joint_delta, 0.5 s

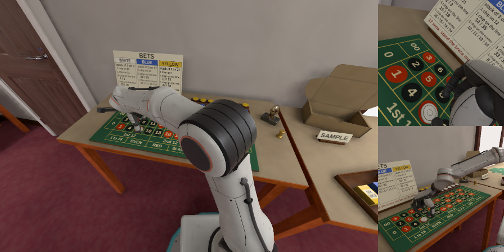R joints -44 20 91 -46 50 45, 593 423 37, 1 1 -100, 100 9 1, 29, tips 23 31 156, 23 101 157, 9 62 100, -14 59 87, -30 56 79. Torso joints 335. Base. Camera 24 157 565, 73 -1 -69, -2 -100 0

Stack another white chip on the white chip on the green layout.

R608466527575454387501t500501500i500501500m500500505r500499505l501499504 B500500500
